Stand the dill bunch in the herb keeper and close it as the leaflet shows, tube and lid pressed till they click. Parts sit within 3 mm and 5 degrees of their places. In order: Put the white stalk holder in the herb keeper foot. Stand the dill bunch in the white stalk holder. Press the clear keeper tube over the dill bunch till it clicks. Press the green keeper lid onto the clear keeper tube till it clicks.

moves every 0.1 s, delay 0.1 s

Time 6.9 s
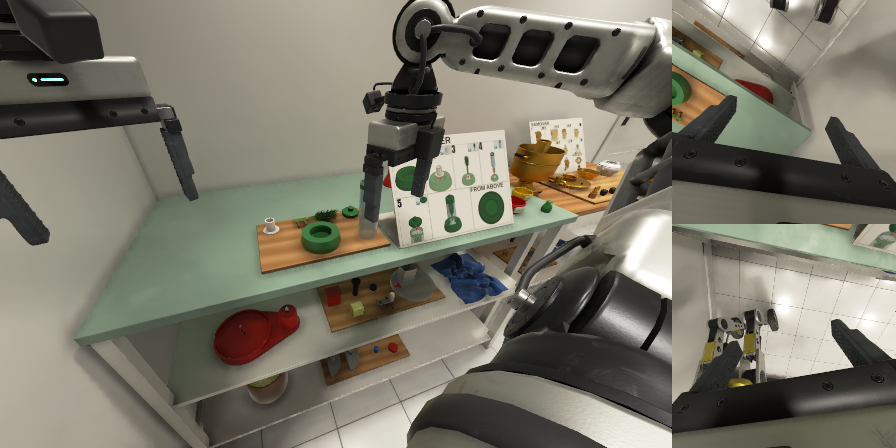C533 R523547336500600500573500568110e590506313 L446531300500600500427500432110e419488234 E458533

hold
B500500498
B501500493
B501500486
B502500478
R501500500 B503500471
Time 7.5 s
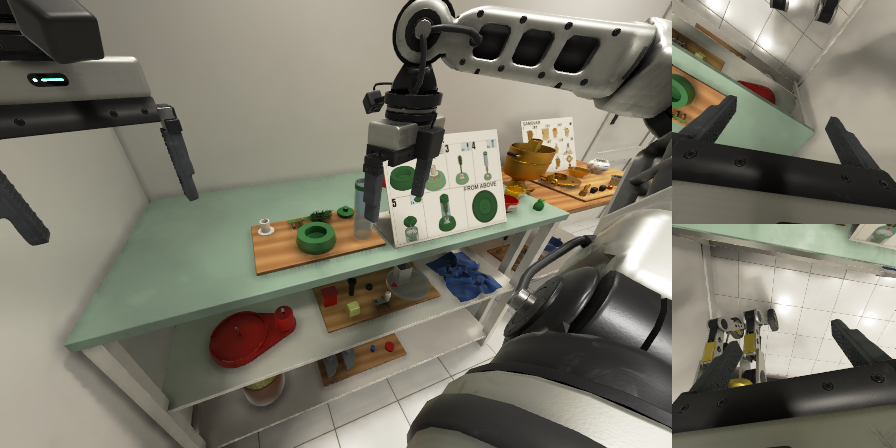C533 R523547336500600500573500568110e589506314 L446532300500600500427500432110e419488234 E458533

B503500465
B503500459
L501500500 B504500452
B505500446
B506499441
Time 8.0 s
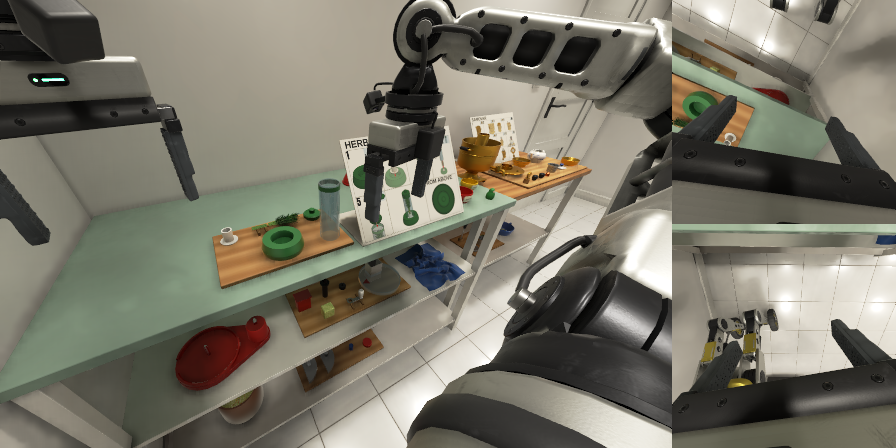C533 R523547336500600500573500568110e588506315 L447532300500600500427500432110e419488233 E458533

R501500500 B506499436
L501500501 B506500432
B506500428
B507500425
B507499422
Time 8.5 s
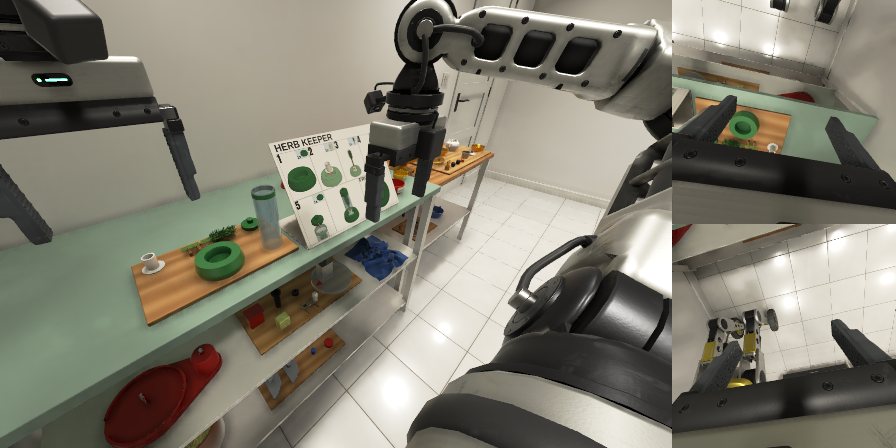C533 R523547336500600500573500568110e588506316 L447532301500600500427500432110e420488232 E458533

B507499419
B507499418
B507500417
B507500417
B508500417
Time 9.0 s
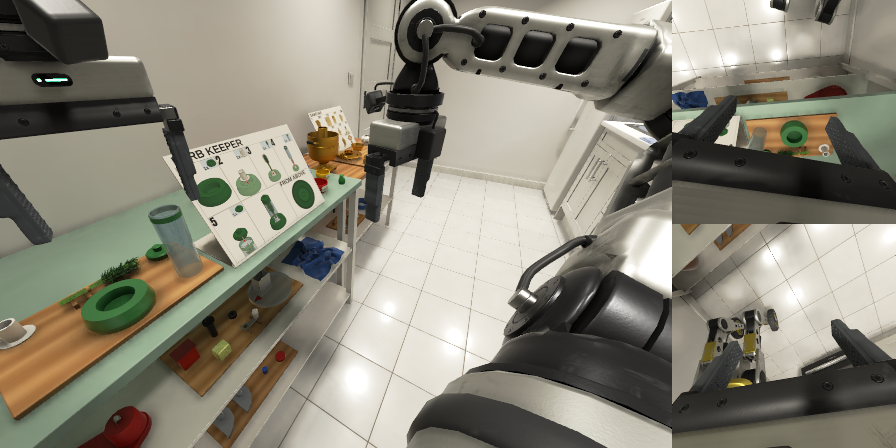C533 R523547336500600500573500568110e588506316 L447532301500600500427500432110e420488232 E458533

B508499418
B507499420
B507499422
B507500425
B506500428
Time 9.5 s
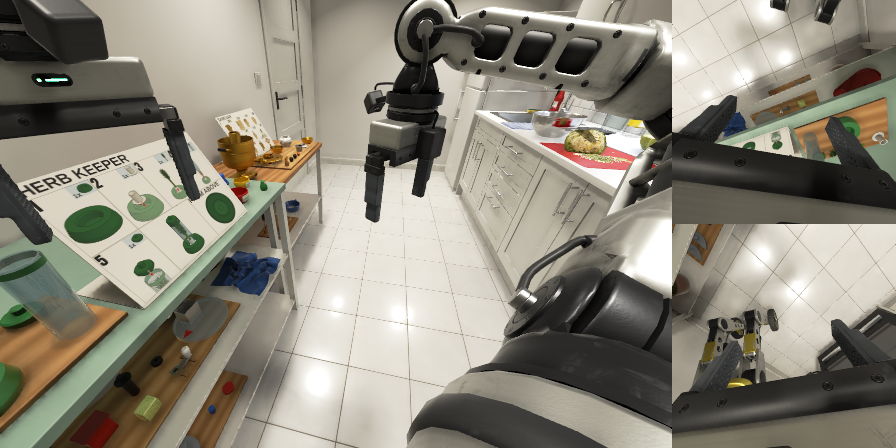C533 R523547336500600500573500568110e588506315 L447532301500600500427500432110e420488232 E458533

B506500432
B506499436
B505499441
B504500446
B504500452
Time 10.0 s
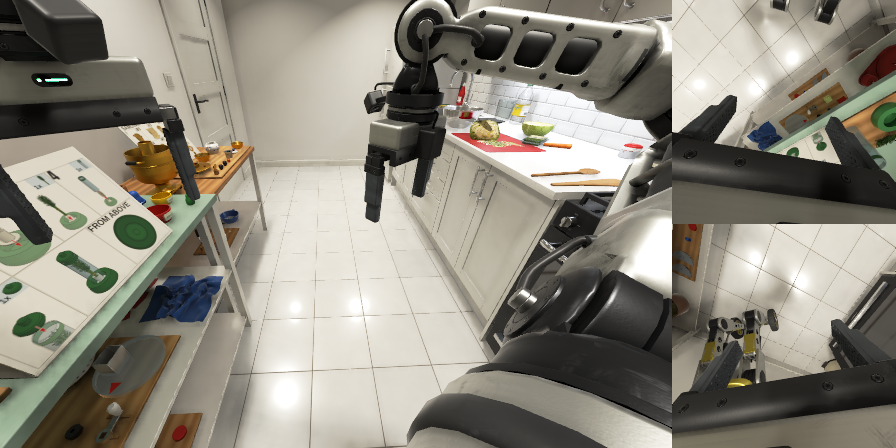C533 R523548336500600500573500568110e589506315 L447532301500600500427500432110e420488233 E458533

L499500499 B504500459
R499500500 L499500500 B504500465
B503500472
B502500479
B501500486
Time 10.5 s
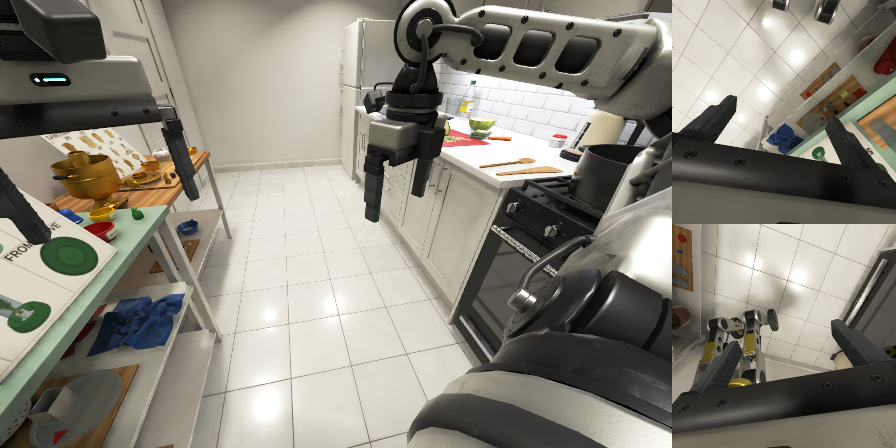C533 R523547335500600500573500568110e590506314 L447532301500600500427500432110e420488234 E458533

R499500500 L499500499 B500500492
hold
hold
hold
hold
E502500
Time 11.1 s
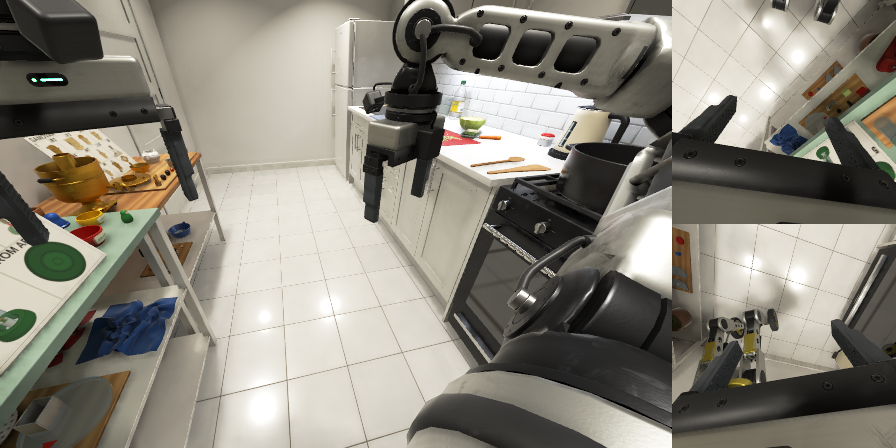C533 R522547336500600500573500568110e590506313 L446531300500600500427500432110e419488234 E458533

E515500
E538500
E567500
E596500
E622500
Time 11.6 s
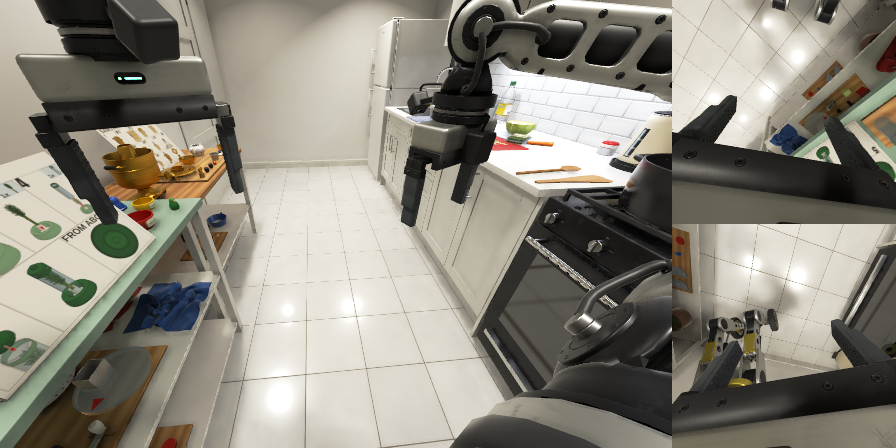C533 R537547332500600500582500558110e601505301 L457531307500600500418500442110e421488245 E466533

E643500
E657500
E663500
E662500
E653499
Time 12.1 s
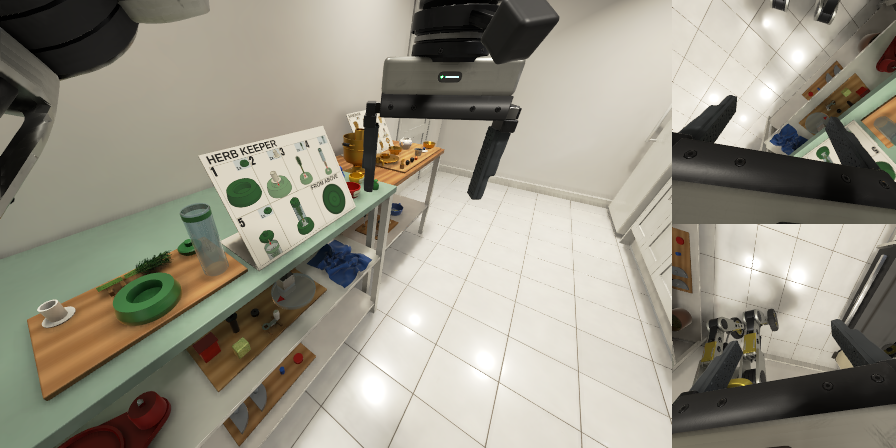C533 R603547269500600500597500476110e622505200 L532531313500600500403500523110e462488299 E515533

E636499
E613500
E585500
E554500
hold
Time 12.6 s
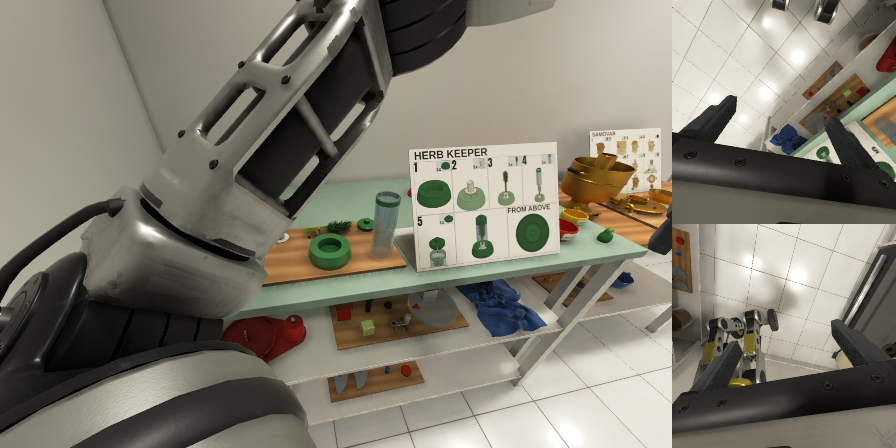C533 R608547201500600500565500424110e583506135 L576532279500600500435500576110e511488308 E551533

hold
hold
hold
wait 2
L496501505500496501460
L491502512499492501460
